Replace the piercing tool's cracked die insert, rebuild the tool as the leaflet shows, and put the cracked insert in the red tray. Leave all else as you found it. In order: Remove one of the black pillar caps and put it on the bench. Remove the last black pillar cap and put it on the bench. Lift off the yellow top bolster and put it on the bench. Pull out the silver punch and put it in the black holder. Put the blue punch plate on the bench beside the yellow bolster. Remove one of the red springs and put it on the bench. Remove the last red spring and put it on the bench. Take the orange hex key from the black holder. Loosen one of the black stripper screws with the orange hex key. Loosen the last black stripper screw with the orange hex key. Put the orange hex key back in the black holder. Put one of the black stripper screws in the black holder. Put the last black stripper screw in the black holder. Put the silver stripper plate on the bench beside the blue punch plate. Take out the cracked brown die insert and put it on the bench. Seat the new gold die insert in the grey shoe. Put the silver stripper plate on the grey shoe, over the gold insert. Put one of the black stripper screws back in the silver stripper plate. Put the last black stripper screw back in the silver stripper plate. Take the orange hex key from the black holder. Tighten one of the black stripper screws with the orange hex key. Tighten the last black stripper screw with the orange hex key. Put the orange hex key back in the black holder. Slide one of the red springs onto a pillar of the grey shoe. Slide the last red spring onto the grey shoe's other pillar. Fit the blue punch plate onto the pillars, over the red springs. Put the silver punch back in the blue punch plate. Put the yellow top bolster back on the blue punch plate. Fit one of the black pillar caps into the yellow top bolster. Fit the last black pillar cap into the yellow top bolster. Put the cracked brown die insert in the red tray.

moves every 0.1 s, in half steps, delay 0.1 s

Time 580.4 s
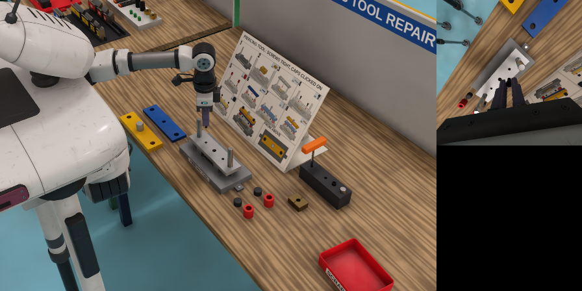C541 R489756560500600500501500600012e401701551

R500554500
R500530500
hold
hold
hold
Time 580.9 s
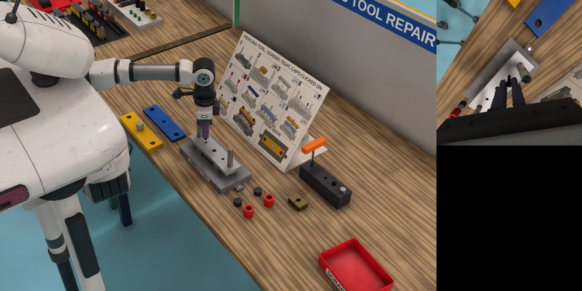C541 R489764560500600500501500600012e400705551

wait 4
R500510500499500497500
R500520500
R500526500
R502524501
R500522500
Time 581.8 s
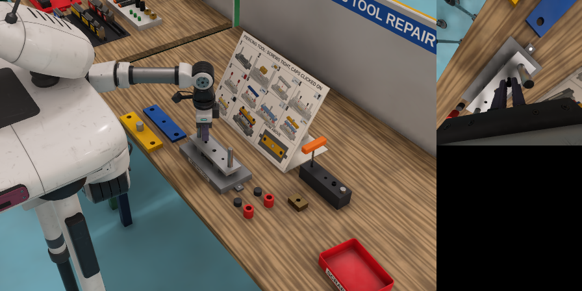C541 R490768560501600500501500600012e400707551

R500518500
R500510500501500498500
R499504502503504499500
R499502502503532499500
R499502502502564501500
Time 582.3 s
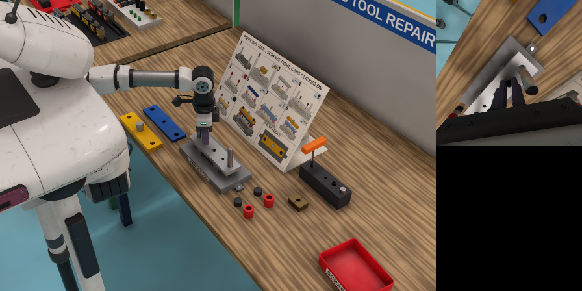C541 R490770560502600500504500600011e399708551

R499502502500590500500
R499502502500604500500e502514501
R499502502502610501500
R499502502502610501500
R499502502502610501500
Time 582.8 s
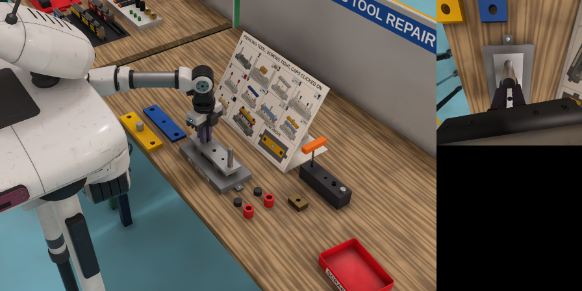C541 R490771560502600499576499564011e399711551

R499502502502610501500
R499502502500600500500
R499502502500584500500
R499502502500552500500
R499502502502522501500
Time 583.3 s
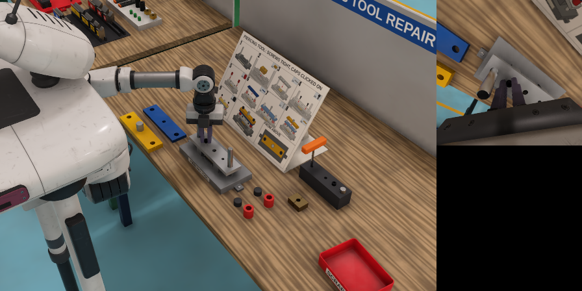C541 R490771560501600498599499483011e400712552

hold
hold
R499502502500498500521
hold
hold
hold
